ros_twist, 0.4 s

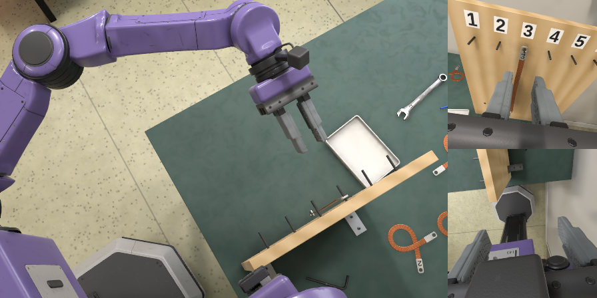R 392 -161 550, 0 0 -100, 0 -100 0, 94. L 606 10 376, -7 -93 -35, -100 8 0, 28. Camera 377 -80 1094, 14 21 -97, 82 -58 -1

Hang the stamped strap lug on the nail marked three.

right_twist: {linear: {x: 0.000, y: 0.000, z: 0.000}, angular: {x: 0.00, y: 0.00, z: 0.00}}
right_gripper: {position: 0.094}
left_twist: {linear: {x: 0.004, y: 0.019, z: 0.013}, angular: {x: 0.00, y: 0.00, z: 0.00}}
left_gripper: {position: 0.028}
